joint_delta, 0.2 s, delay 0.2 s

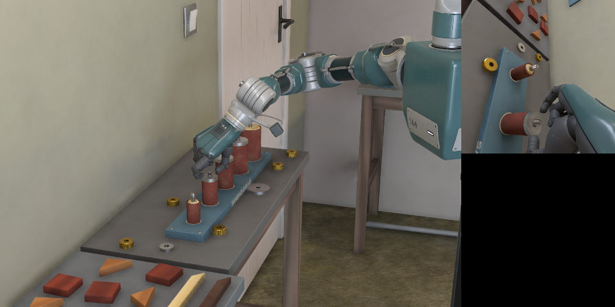R joints 51 67 -58 123 43 -67 20, 518 -236 87, 17 -32 -93, 87 49 -1, 24, tips 17 20 107, 17 73 108, 6 44 66, -10 42 58, -21 41 53. Torso joints 667. Base. Camera 896 1414 752, -24 -91 -34, -97 25 0

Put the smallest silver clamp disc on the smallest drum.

R579381495429529413560503t499498500i499502500m500500506r500500504l501498504 T498 B500500500
